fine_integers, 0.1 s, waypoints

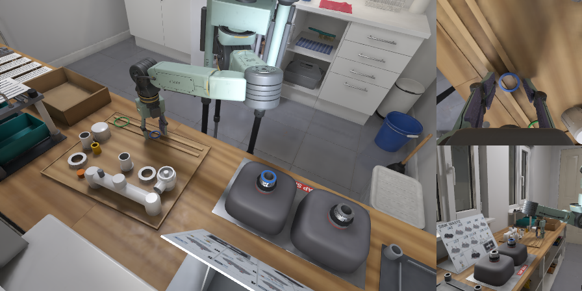R 510 -211 34, 0 0 -100, 80 -61 0, 56. Base. Camera 1087 167 659, -68 -15 -72, -29 95 7
51004,-21115,3352,28126,13952,45,5589,0,0,0

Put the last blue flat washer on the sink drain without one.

50998,-21106,3410,28131,14044,-10,3891,-36,-11,0
